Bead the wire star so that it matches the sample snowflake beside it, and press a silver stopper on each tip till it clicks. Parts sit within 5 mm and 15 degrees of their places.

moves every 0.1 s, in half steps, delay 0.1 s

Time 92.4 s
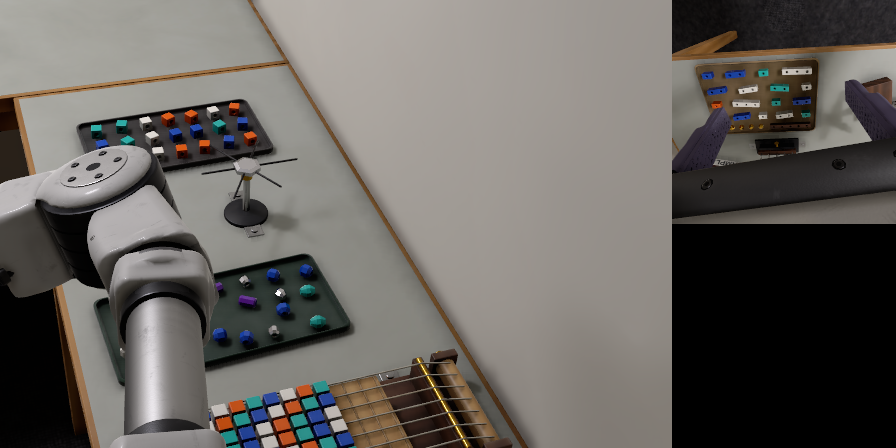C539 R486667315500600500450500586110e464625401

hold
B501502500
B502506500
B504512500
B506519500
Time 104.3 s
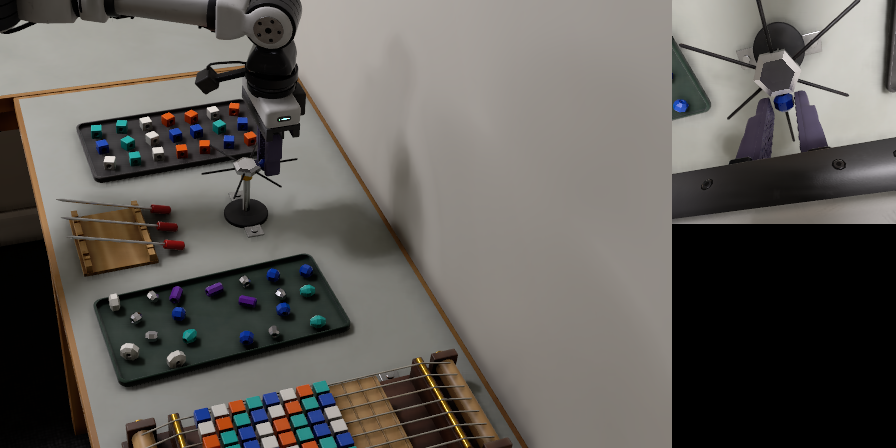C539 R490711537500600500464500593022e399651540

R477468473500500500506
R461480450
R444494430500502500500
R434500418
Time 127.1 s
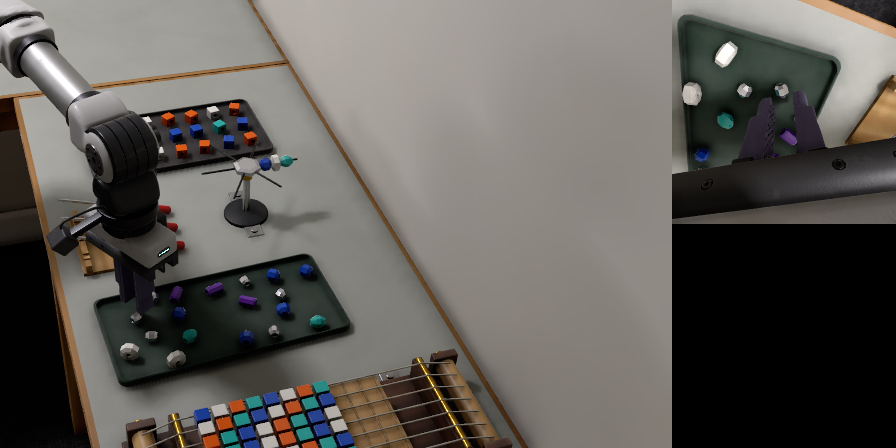C539 R452725478501600500422501563019e388658543

hold
hold
hold
hold
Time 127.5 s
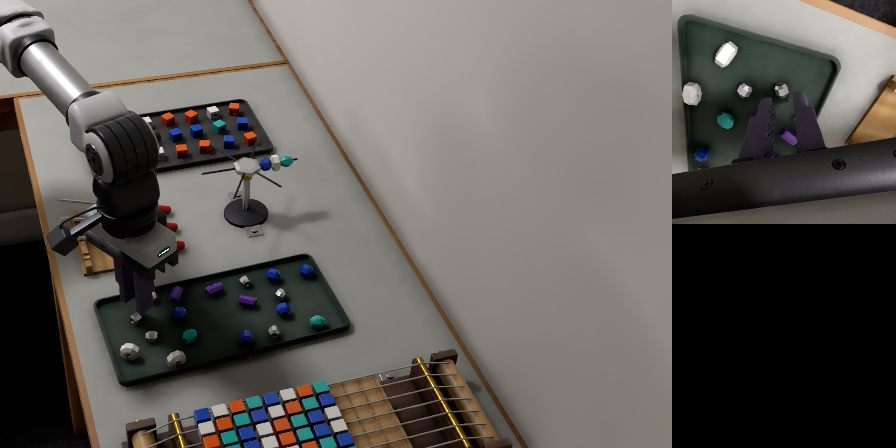C539 R452725478501600500422501563019e388658543

hold
hold
R502512500500500502500
R502524498
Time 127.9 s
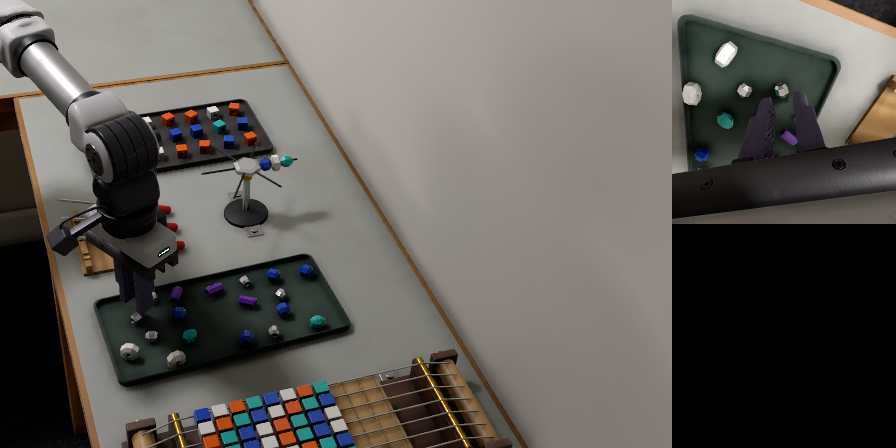C539 R452725478501600500422501563019e388658543

R502528498500498502500
R500524500
R500514500
R500508500
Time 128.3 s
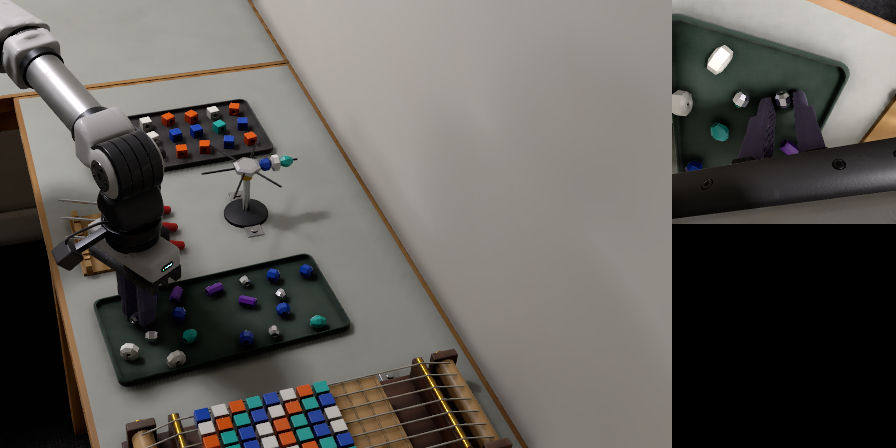C539 R452730478499600500421499562019e390660542

hold
hold
R500500500500500500481
hold
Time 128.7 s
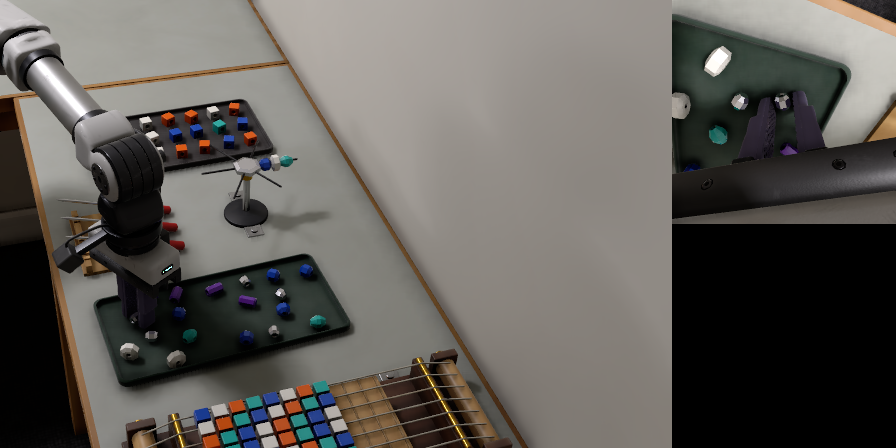C539 R452731478500600500421499562019e390660542

hold
hold
hold
hold
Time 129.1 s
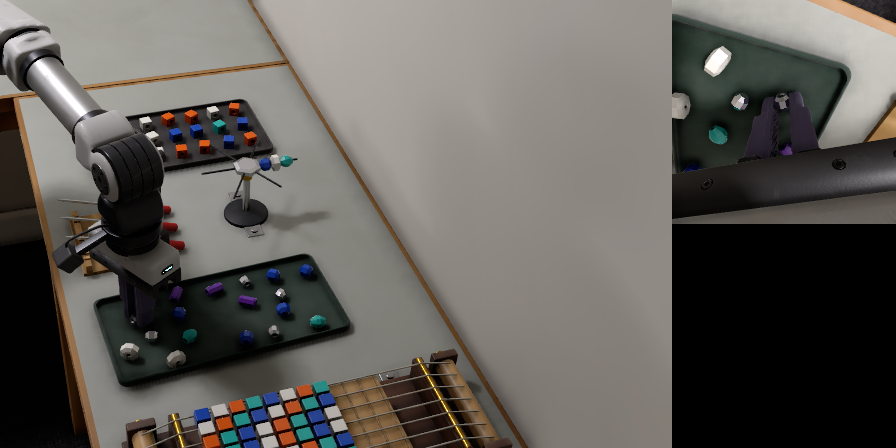C539 R452731478499600500421499562012e390660542

hold
hold
R500486500
R500468502498500498500
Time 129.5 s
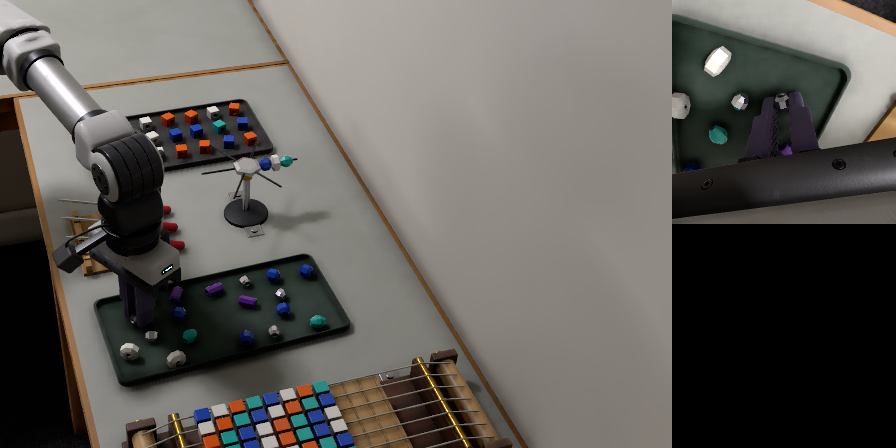C539 R452731478499600500421499562012e390660542

R508448511498502498500
R518436523500504500500e494474503
R536442547500510502500
R552454566500516500500
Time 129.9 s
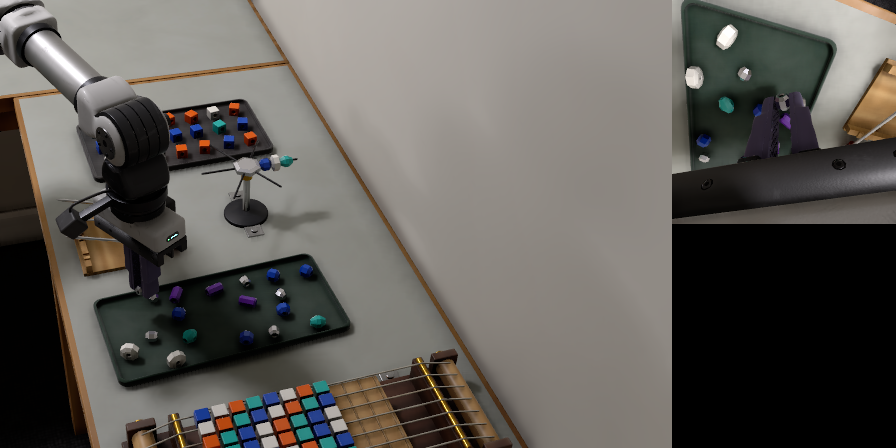C539 R455719482500600499423500564012e388656543

R557458576500518500500
R557460578502520500500
R560464579502522500500
R562468579500522500500
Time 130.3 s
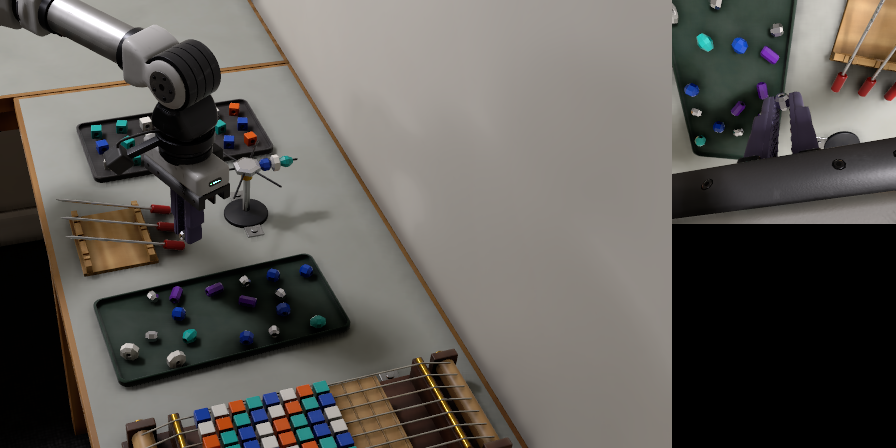C539 R469709500499600499435500576012e390649542

R564476581500522500500
R562484583502524498500
R562494583502524498500
R565500585502522500500
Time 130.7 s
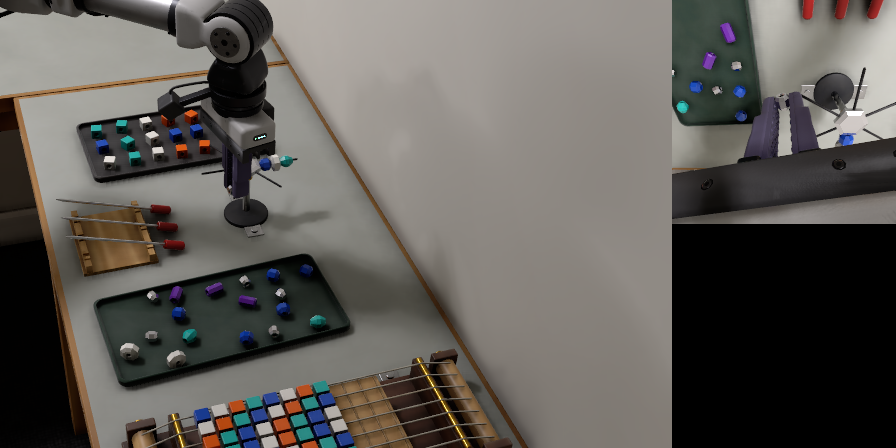C539 R482705516500600499447501585012e394648541

R565502585502522500500
R564502583502520498500
R559502577502518498500
R552506568502514500500
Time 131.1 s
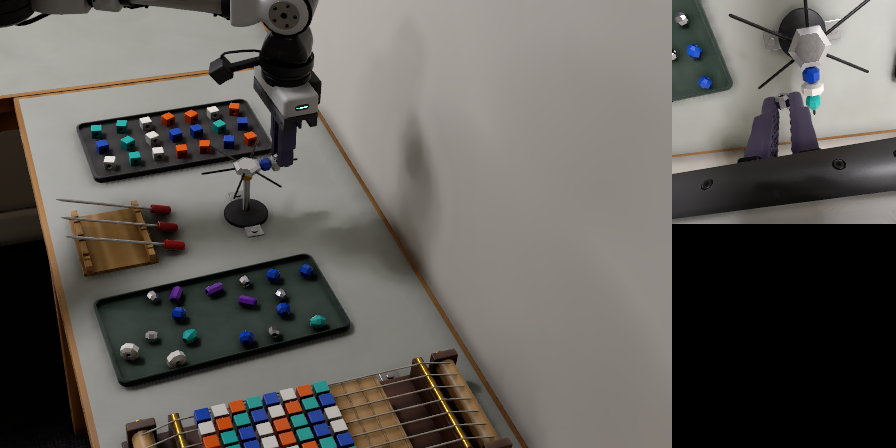C539 R496705533500600499461501592012e404648537

R538520548502508500500
R523532529502504500500
R510534513
R502528502
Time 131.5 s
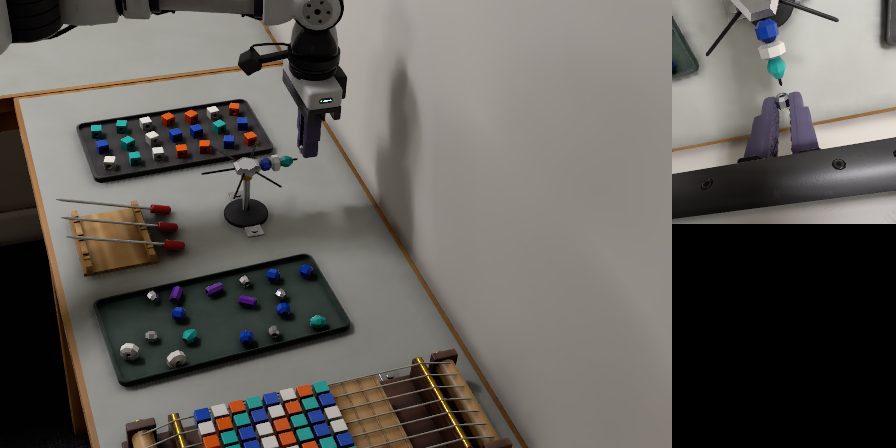C539 R503710543499600499466501594012e413651533

R500516498
R500506500
hold
hold
